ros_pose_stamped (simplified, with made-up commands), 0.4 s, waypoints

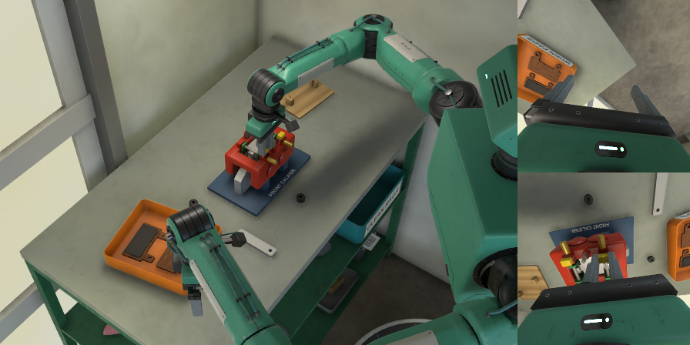R 497 -394 164, 1 0 -100, 60 80 0, 19. L 653 46 202, 0 0 -100, 0 100 0, 110. Base. Camera 545 810 1415, -2 -67 -74, -100 3 0
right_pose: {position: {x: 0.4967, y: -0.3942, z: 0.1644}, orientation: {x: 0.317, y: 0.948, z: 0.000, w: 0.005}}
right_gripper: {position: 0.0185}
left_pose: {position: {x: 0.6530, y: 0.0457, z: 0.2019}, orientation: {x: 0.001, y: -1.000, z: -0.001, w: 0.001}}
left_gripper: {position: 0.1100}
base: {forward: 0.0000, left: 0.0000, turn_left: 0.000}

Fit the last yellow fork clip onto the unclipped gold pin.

right_pose: {position: {x: 0.4964, y: -0.3939, z: 0.1493}, orientation: {x: 0.317, y: 0.948, z: 0.000, w: 0.005}}
right_gripper: {position: 0.0000}
left_pose: {position: {x: 0.6526, y: 0.0459, z: 0.2022}, orientation: {x: 0.001, y: -1.000, z: 0.000, w: 0.001}}
base: {forward: -0.0001, left: -0.0001, turn_left: 0.000}
